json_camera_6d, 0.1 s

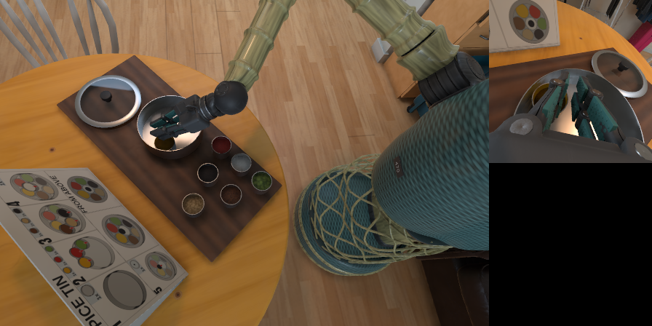R -236 -94 783, -87 31 37, -17 -92 37, 16. Base. Camera 1551, 10 -38 -92
{"arm": {"position": [-0.236, -0.094, 0.783], "rotation": [-0.456, -0.258, -0.852, -0.166, -0.916, 0.366], "gripper": 0.016}, "base": [0.000, 0.000, 0.000]}

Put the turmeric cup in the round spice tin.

{"arm": {"position": [-0.237, -0.094, 0.784], "rotation": [-0.457, -0.258, -0.851, -0.166, -0.916, 0.366], "gripper": 0.014}, "base": [0.000, 0.000, 0.000]}
